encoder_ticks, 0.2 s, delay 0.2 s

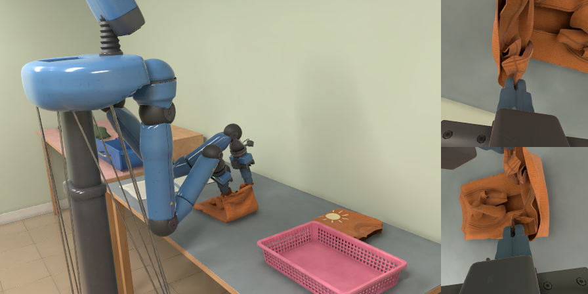R joints -19 -9 136 12 -95 18, 414 -50 138, 42 37 -83, 18 -93 -32, 4. L joints -30 25 98 -5 -108 -144, 548 -30 141, 26 -5 -96, -14 99 -9, 4. Torso joints 664. Base. Camera -479 -1469 759, 51 82 -25, 84 -54 -6
1827,1941,3596,2183,972,2250,4,1709,2331,3165,1988,814,413,4,664,0,0,2048

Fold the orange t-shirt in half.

1812,1943,3595,2184,979,2267,6,1718,2323,3183,1987,810,403,5,664,0,0,2048
